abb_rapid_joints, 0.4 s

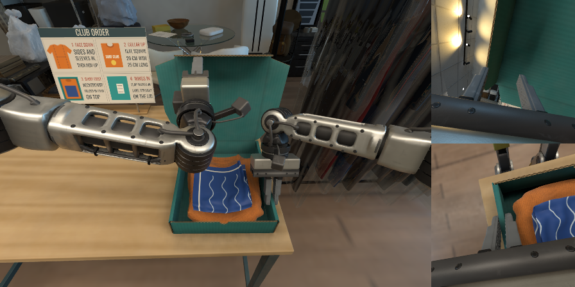R joints 73 30 -90 80 -82 97 -130, 400 -147 860, -47 0 -88, -2 100 0, 9. L joints 87 22 -104 113 -18 -95 12, 548 39 1136, 98 2 18, 18 0 -98, 50. Torso joints 428. Base. Head 0 42. Camera 123 0 1307, 74 0 -67, 0 -100 0
T_ROB_R: MoveAbsJ [72.8,30.1,-89.7,80.2,-82.0,97.2,-130.3], vmax, fine, tool0;
T_ROB_R: g_MoveTo 9.3;
T_ROB_L: MoveAbsJ [87.4,21.8,-103.7,112.6,-17.6,-95.5,11.8], vmax, fine, tool0;
T_ROB_L: g_MoveTo 50.2;
Set_torso [427.5];
Set_base [0.0,0.0,0.0];
Set_head [0.1,42.0];

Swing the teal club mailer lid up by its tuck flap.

T_ROB_R: MoveAbsJ [73.4,30.3,-89.5,80.8,-81.6,97.9,-130.3], vmax, fine, tool0;
T_ROB_R: g_MoveTo 19.3;
T_ROB_L: MoveAbsJ [89.4,21.8,-104.5,113.7,-15.7,-96.1,12.3], vmax, fine, tool0;
Set_torso [420.9];
Set_base [-0.1,0.0,0.0];
Set_head [0.1,42.1];
